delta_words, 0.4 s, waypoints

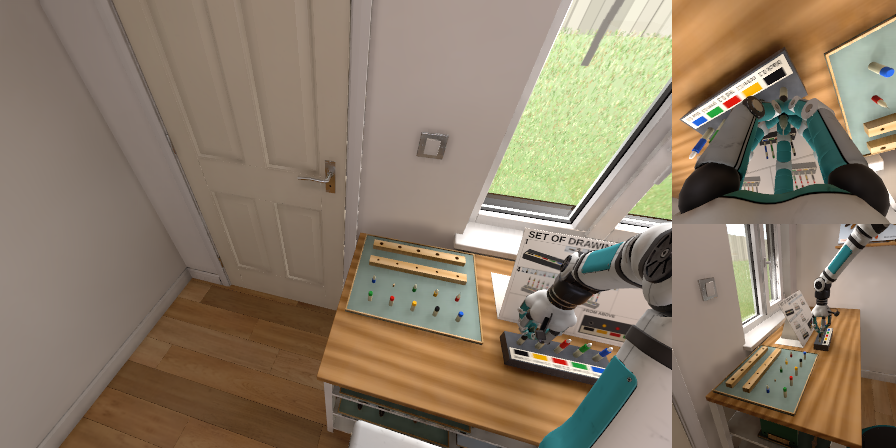R 519 729 369, 0 100 0, 14 0 99, 7, tips 0 -11 147, 10 -3 147, 6 10 147, -7 10 147, -12 -4 147. Base. Camera 845, 0 68 73, 100 0 0

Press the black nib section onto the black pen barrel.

R down 12 tipaway 0 close 7t499515491i483505490m488482486r512483487l515506490 B500500500
